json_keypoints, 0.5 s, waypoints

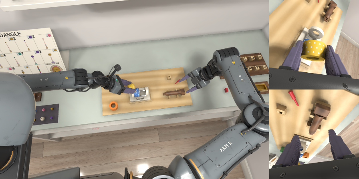R 450 -505 942, 0 49 -87, -87 -43 -23, 60. L 470 -206 956, 1 -75 -66, -91 -28 30, 48. Base. Camera 139 -192 1752, 37 -4 -93, -12 -99 -1
{"right": {"points": [450.4, -563.8, 1046.6, 484.9, -488.1, 951.2, 415.0, -522.3, 932.4]}, "left": {"points": [469.1, -115.7, 1035.7, 438.9, -215.0, 966.5, 500.8, -196.1, 945.8]}, "base": [0.0, 0.0, 0.000]}

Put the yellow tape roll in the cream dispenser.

{"right": {"points": [447.6, -591.7, 1031.8, 487.0, -540.1, 923.3, 406.9, -541.5, 923.0]}, "left": {"points": [467.0, -132.2, 1037.2, 437.9, -224.6, 960.5, 496.3, -224.2, 960.1]}}
